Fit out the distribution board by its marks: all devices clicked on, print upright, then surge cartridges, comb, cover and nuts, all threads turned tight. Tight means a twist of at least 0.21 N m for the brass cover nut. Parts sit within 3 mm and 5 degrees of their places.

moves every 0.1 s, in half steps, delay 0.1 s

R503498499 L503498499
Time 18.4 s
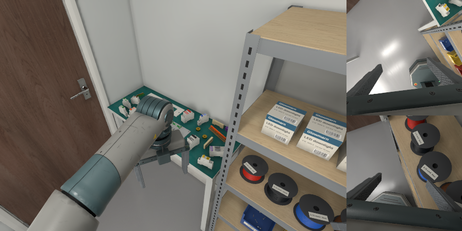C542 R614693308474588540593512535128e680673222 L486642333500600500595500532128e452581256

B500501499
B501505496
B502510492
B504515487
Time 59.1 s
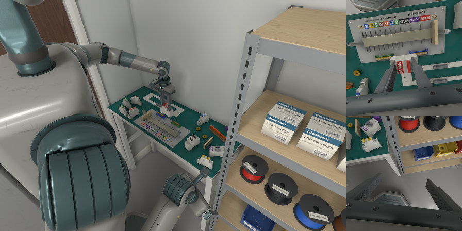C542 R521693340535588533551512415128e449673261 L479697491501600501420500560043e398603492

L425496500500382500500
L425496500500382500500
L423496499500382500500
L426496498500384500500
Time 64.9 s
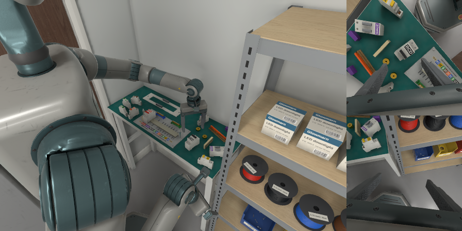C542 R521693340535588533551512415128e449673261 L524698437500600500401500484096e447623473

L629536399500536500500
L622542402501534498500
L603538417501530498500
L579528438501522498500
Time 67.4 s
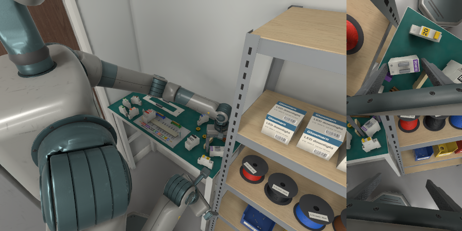C542 R521693340535588533551512415128e449673261 L549717417500600500400500509096e472630448

L498498499500500500471
hold
hold
hold
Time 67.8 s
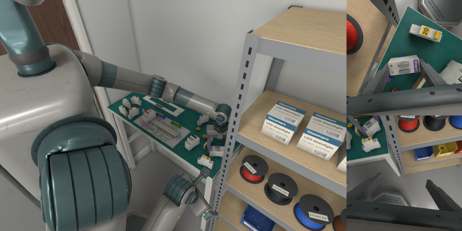C542 R521693340535588533551512415128e449673261 L549717417500600500400500509079e472630448

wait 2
L498484499
L496466500
L488430508500498500500
L473402520500492500500
L443388543500484500500e457456580
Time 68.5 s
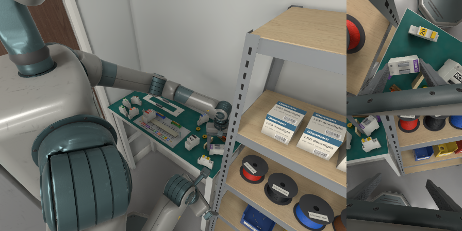C542 R522693340535588533551512415128e449673261 L548709418501600500400501508079e471627452

L412394563500476500500
L383422585499468502500
L368452598499462502500
L359476603499460502500
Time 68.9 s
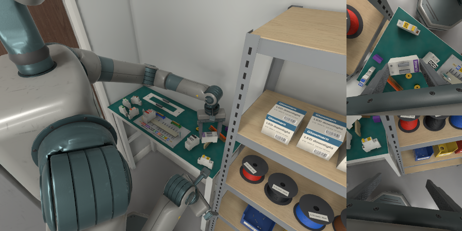C542 R521693340535588533551512415128e448673261 L533695429501600500400501493079e457622468

L356492606499458502500
L357496605499458502500
L357498605499458502500
L358498605499458502500e350466559
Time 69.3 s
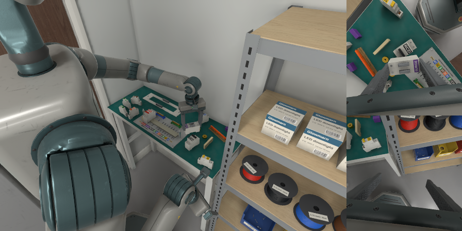C542 R521693340535588533551512415128e449673261 L511695446501600499404501470079e433621480

L358502605502458501500e348458552
L358512605502458501500
L357526603500458500500
L359540603499458502500
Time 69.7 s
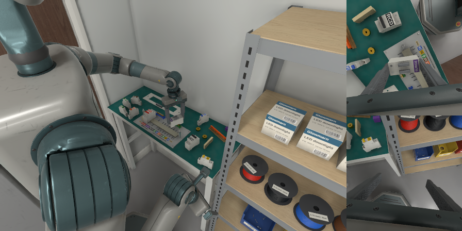C542 R521693340535588533551512415128e449673261 L489697463501600500414501449079e409614488

L359552603499460502500
L365556599501462503500
L376554593502464501500
L400542574502470501500
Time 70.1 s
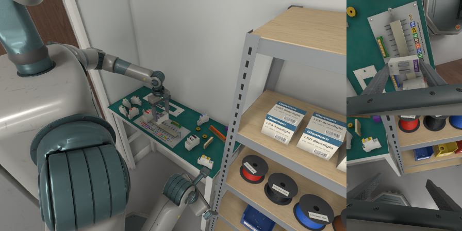C542 R521693340535588533551512415128e449673261 L468706478500600499426500432079e389608489

L427530552502478501500
L459516530
L480506514
hold
